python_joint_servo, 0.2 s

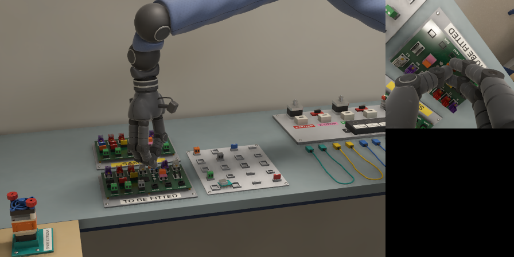R joints 112 10 -116 77 -70 33 69, 857 53 79, -10 9 -99, 3 100 9, 0, tips 0 -6 174, 15 8 177, -15 1 175. Torso joints 524. Base. Camera 6 1235 774, 48 -78 -39, -85 -52 -1
arm.servo_j([1.956, 0.172, -2.017, 1.351, -1.230, 0.571, 1.212])
arm.gripper.move(0.000)
arm.move_thumb(0.000, -0.006, 0.174)
arm.move_index(0.015, 0.008, 0.177)
arm.move_middle(-0.015, 0.001, 0.175)
torso.move(0.524)
base.move(0.000, 0.000, 0.000)

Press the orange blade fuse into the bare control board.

arm.servo_j([1.923, 0.073, -2.042, 1.149, -1.242, 0.633, 1.146])
arm.move_thumb(0.000, 0.020, 0.158)
arm.move_index(0.015, -0.018, 0.164)
arm.move_middle(-0.015, -0.016, 0.165)
